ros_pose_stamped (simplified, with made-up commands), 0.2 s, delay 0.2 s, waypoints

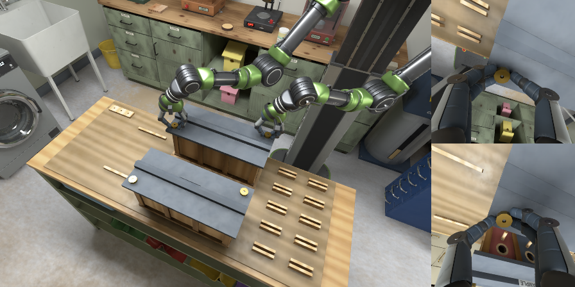R 565 -636 216, -1 0 -100, -47 88 1, 23, tips 0 -21 144, 12 20 146, -12 19 146. L 445 -276 218, 0 0 -100, 31 -95 -1, 23, tips 0 21 144, 12 -20 146, -12 -19 146. Base. Camera 1113 -235 936, -58 -23 -78, -41 91 4
right_pose: {position: {x: 0.5651, y: -0.6358, z: 0.2159}, orientation: {x: 0.241, y: -0.970, z: -0.003, w: 0.003}}
right_gripper: {position: 0.0232}
right_thumb: {thumb_x: 0.0000, thumb_y: -0.0207, thumb_z: 0.1445}
right_index: {index_x: 0.0115, index_y: 0.0198, index_z: 0.1459}
right_middle: {middle_x: -0.0115, middle_y: 0.0194, middle_z: 0.1463}
left_pose: {position: {x: 0.4451, y: -0.2760, z: 0.2176}, orientation: {x: -0.988, y: -0.155, z: 0.001, w: 0.003}}
left_gripper: {position: 0.0227}
left_thumb: {thumb_x: 0.0000, thumb_y: 0.0205, thumb_z: 0.1443}
left_index: {index_x: 0.0115, index_y: -0.0196, index_z: 0.1459}
left_middle: {middle_x: -0.0115, middle_y: -0.0189, middle_z: 0.1457}
base: {forward: 0.0000, left: 0.0000, turn_left: 0.000}

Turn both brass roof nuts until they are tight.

right_pose: {position: {x: 0.5651, y: -0.6363, z: 0.2165}, orientation: {x: 0.250, y: -0.968, z: 0.001, w: -0.001}}
right_gripper: {position: 0.0047}
right_thumb: {thumb_x: 0.0000, thumb_y: -0.0087, thumb_z: 0.1405}
right_index: {index_x: 0.0115, index_y: 0.0098, index_z: 0.1429}
right_middle: {middle_x: -0.0115, middle_y: 0.0084, middle_z: 0.1433}
left_pose: {position: {x: 0.4447, y: -0.2755, z: 0.2177}, orientation: {x: -0.986, y: -0.164, z: 0.001, w: -0.001}}
left_gripper: {position: 0.0107}
left_thumb: {thumb_x: 0.0000, thumb_y: 0.0115, thumb_z: 0.1413}
left_index: {index_x: 0.0115, index_y: -0.0116, index_z: 0.1439}
left_middle: {middle_x: -0.0115, middle_y: -0.0119, middle_z: 0.1437}
base: {forward: 0.0001, left: -0.0003, turn_left: 0.000}
